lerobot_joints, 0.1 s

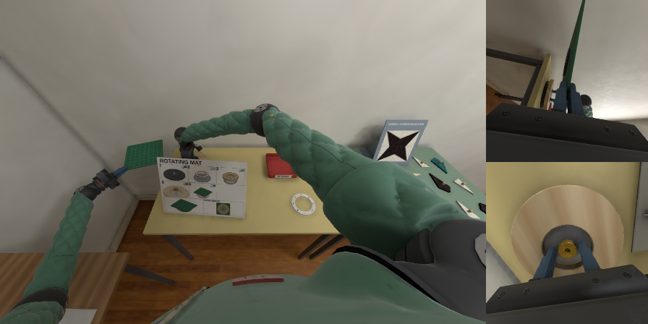R joints 78 2 -113 56 -88 64 165, 891 127 43, 0 0 -100, -94 33 0, 43. L joints 20 34 -7 62 129 -60 -10, 881 490 87, 65 -76 0, 0 0 100, 5. Torso joints 858. Base. Head -14 48. Camera 143 -13 815, 64 -17 -75, -25 -97 1
{"right_j1.pos": 77.7, "right_j2.pos": 1.9, "right_j3.pos": -112.7, "right_j4.pos": 55.7, "right_j5.pos": -88.0, "right_j6.pos": 63.7, "right_j7.pos": 165.1, "right_grip.pos": 39, "left_j1.pos": 19.6, "left_j2.pos": 33.9, "left_j3.pos": -7.2, "left_j4.pos": 62.1, "left_j5.pos": 129.2, "left_j6.pos": -59.6, "left_j7.pos": -9.6, "left_grip.pos": 4, "t1.pos": 858.1, "forward.pos": 0.0, "left.pos": 0.0, "turn_left.pos": 0.0, "pan.pos": -14.3, "tilt.pos": 48.0}

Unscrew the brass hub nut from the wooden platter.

{"right_j1.pos": 77.6, "right_j2.pos": 2.2, "right_j3.pos": -112.6, "right_j4.pos": 56.0, "right_j5.pos": -88.0, "right_j6.pos": 63.4, "right_j7.pos": 165.0, "right_grip.pos": 3, "left_j1.pos": 19.6, "left_j2.pos": 33.6, "left_j3.pos": -6.8, "left_j4.pos": 61.8, "left_j5.pos": 129.6, "left_j6.pos": -60.0, "left_j7.pos": -10.1, "left_grip.pos": 0, "t1.pos": 858.2, "forward.pos": 0.0, "left.pos": 0.0, "turn_left.pos": 0.0, "pan.pos": -14.3, "tilt.pos": 48.0}
